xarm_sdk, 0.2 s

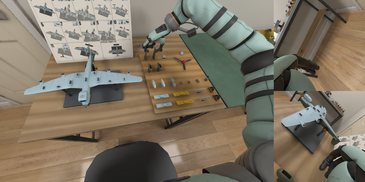R 563 -162 933, 0 4 -100, 5 100 4, 16, tips 14 19 90, 14 59 92, 5 37 62. L 147 556 814, -21 -1 -98, -15 -99 4, 81, tips 13 10 103, 18 -89 104, 3 -90 105. Base. Camera 210 -14 1224, 48 -13 -87, -18 -98 5
right.set_servo_cartesian([562.6, -161.8, 933.2, 177.9, -0.3, 177.3])
right.set_gripper_position(174)
right.move_thumb(14.2, 18.9, 90.3)
right.move_index(14.0, 59.3, 91.6)
right.move_middle(5.2, 36.7, 62.5)
left.set_servo_cartesian([146.7, 555.6, 814.3, 177.4, 12.0, -9.1])
left.set_gripper_position(850)
left.move_thumb(12.7, 10.3, 103.3)
left.move_index(17.8, -89.1, 104.3)
left.move_middle(3.4, -89.5, 105.2)
base.move(0.0, 0.0, 0.0)

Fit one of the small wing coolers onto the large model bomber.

right.set_servo_cartesian([591.5, -205.0, 927.7, 177.9, -0.3, 176.8])
right.set_gripper_position(170)
right.move_thumb(14.0, 19.4, 90.3)
right.move_index(14.0, 59.9, 91.3)
right.move_middle(5.2, 36.6, 63.0)
base.move(0.0, 0.2, 0.0)
